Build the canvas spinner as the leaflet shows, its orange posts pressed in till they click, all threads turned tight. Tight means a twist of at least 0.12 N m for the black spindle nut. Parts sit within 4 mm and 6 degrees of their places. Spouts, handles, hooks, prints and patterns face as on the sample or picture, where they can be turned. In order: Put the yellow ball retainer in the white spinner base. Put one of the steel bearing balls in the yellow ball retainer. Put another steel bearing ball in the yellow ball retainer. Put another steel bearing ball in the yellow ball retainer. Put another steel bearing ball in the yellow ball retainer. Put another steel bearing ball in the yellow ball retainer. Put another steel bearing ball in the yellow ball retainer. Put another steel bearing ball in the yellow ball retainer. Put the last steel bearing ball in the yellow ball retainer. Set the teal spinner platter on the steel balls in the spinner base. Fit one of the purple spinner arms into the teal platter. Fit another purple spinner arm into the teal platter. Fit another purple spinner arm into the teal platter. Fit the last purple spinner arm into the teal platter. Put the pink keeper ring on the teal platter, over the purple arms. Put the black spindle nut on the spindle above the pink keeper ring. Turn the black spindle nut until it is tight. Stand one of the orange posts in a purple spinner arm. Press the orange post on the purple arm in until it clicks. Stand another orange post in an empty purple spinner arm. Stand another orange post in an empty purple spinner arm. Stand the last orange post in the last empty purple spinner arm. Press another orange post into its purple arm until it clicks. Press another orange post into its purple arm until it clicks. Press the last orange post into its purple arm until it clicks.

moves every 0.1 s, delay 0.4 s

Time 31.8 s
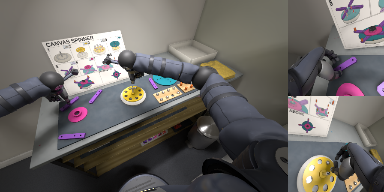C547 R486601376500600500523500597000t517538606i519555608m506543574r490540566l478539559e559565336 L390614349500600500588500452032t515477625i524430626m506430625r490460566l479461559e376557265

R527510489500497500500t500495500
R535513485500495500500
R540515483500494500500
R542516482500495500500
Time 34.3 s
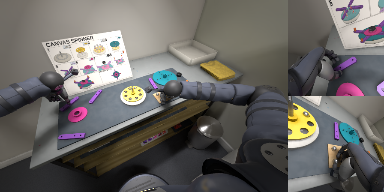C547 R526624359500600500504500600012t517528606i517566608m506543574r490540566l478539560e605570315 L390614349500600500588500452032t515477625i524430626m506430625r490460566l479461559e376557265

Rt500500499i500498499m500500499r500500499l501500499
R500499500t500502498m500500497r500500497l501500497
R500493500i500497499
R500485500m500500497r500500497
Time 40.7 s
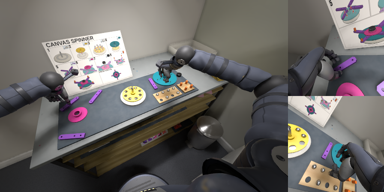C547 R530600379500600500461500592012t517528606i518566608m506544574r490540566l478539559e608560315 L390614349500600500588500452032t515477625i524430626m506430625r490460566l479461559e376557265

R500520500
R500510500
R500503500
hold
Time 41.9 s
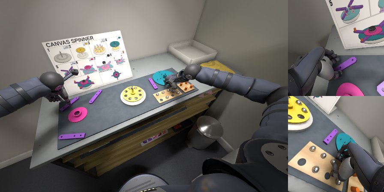C547 R540622379500600500453500588012t517528606i518566608m506544574r490540566l478539559e614565308 L390614349500600500588500452032t515477625i524430626m506430625r490460566l479461559e376557264

Rt500504500i500496500
Rt500505500i500495500
hold
Ri501495500
Rt500498500i500499500
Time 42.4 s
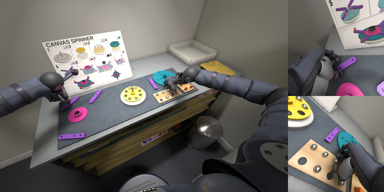C547 R539624379500600500453500588012t517528606i518566608m506544574r490540566l478539559e614565308 L390614349500600500588500452032t515477625i524430626m506430625r490460566l479461559e376557265

Rt500500499i500497499m500500498r500500498l501500499
R500499500m500500497r500500497l501500497
R500492500t501504499i501497499m500500497
R500481500m500500497r500500497
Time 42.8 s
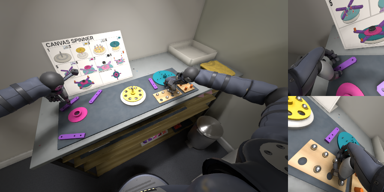C547 R539624379500600500453500588006t517532607i518562608m506544574r490540566l478539559e614565308 L390614349500600500588500452032t515477625i524430626m506430625r490460566l479461559e376557265

R500468500m500500497r500500497l500500498
R499458499t500503498i500497499m500500497l500501498e501485502
R490453498m500500497r500501498
R479455497i500496499l500501498
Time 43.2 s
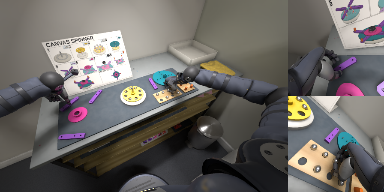C547 R539622379500600500453500588006t518531606i518560608m506544571r490540563l479539557e614564307 L390614349500600500588500452032t515477625i524430626m506430625r490460566l479461559e376557264

R463470496
R450487494m500500499r500501499
R444497494
R444499494
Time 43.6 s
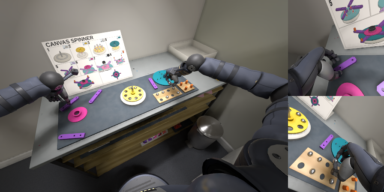C547 R538606379500600500453499588005t518532606i518561608m507544568r490540561l479540555e614559309 L390614349500600500588500452032t515477625i524430626m506430625r490460566l479461559e376557265

R445500493
R445500492e456502525
R444500493e453500523
R444500493e451501520
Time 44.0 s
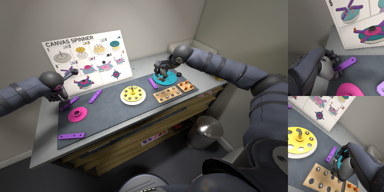C547 R515598376500600500453500588005t518532606i518561608m507544566r490541560l478541553e598561323 L390614349500600500588500452032t515477625i524430626m506430625r490460566l479461559e376557264

R447505493e454505515
R452511494e456505511
R466523495
R480532497
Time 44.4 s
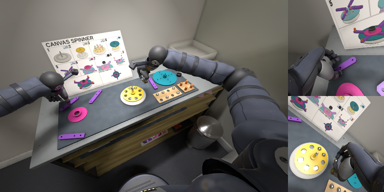C547 R494598374500600500453500588005t518532606i518561608m507544566r490541559l478541553e583562331 L390614349500600500588500452032t515477625i524430626m506430625r490460566l479461559e376557265

R492531499
R499523500
R501512500
hold
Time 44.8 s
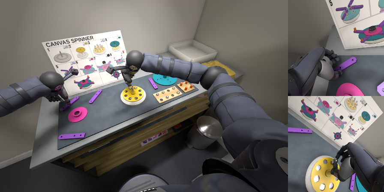C547 R474603371500600500453500588005t518532606i518561608m507544566r490541559l478541553e566565336 L390614349500600500588500452032t515477625i524430626m506430625r490460566l479461559e376557265

R500500499
hold
hold
R500504501
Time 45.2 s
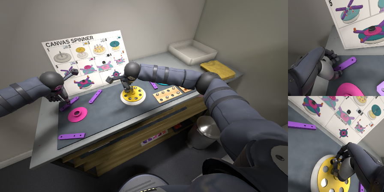C547 R472613371500600500453500588005t518532606i518561608m507544566r490541559l478541553e563570335 L390614349500600500588500452032t515477625i524430626m506430625r490460566l479461559e376557264

R500509501t500502499i501495497
R500511501
R500508501t500501500i501497498
R500504500i500499500
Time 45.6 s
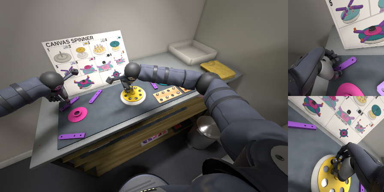C547 R472614371500600500453500588005t518532606i518561608m507544566r490541559l478541553e564571335 L390614349500600500588500452032t515477625i524430626m506430625r490460566l479461559e376557264

Rt500499500i500501501
Rt500498500i499503500
Rt500496500i500504500
hold
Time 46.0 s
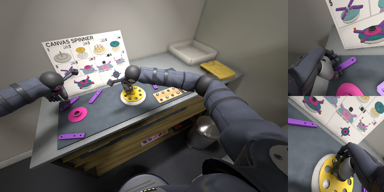C547 R472618371500600500453500588005t518532607i518560608m507544566r490541559l478541553e564573334 L390614349500600500588500452032t515477625i524430626m506430625r490460566l479461559e376557264

Rt500498499i500503500
Ri499502500
R500499500
R500492500
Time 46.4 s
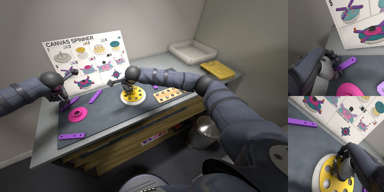C547 R472618371500600500453500588008t518530607i518563608m507544566r490541559l478541553e564573334 L390614349500600500588500452032t515477625i524430626m506430625r490460566l479461559e376557265

R500483500500499500500i500501500m500500501r500500501l500500501
R502471500500497500500m500500504r500499503l500499502e504484503
R506463501500494500500t499500501m500500506r500499505l500499504e508480503
R521464503500492500500m500500506e520480500
